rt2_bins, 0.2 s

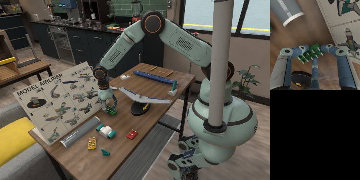R 462 298 27, -1 1 -100, 49 -87 -1, 38, tips 0 -28 146, 22 14 146, -23 14 146. Base. Camera -136 785 631, 52 -66 -54, -81 -59 -5

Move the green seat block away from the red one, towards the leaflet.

0 130 128 122 128 128 128 213 128 128 128 128 128 128 128 128 128 128 128 128
